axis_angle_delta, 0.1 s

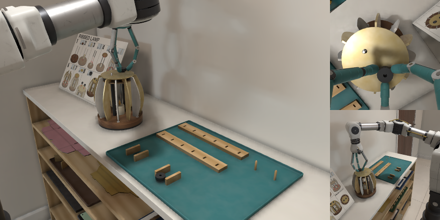R 541 161 206, 0 0 -100, 87 49 0, 24, tips 0 -18 200, 16 9 199, -17 9 199. Base. Camera 59 -778 478, 54 75 -39, 81 -58 -1

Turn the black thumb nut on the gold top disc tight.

position: 0.0 0.1 -0.1; rotation: 0.00 0.00 -1.00 30.0; gripper: 0.6; thumb: 0.0 1.2 -0.4; index: -1.1 -0.6 -0.4; middle: 1.2 -0.7 -0.4
base: 0.0 0.0 0.0
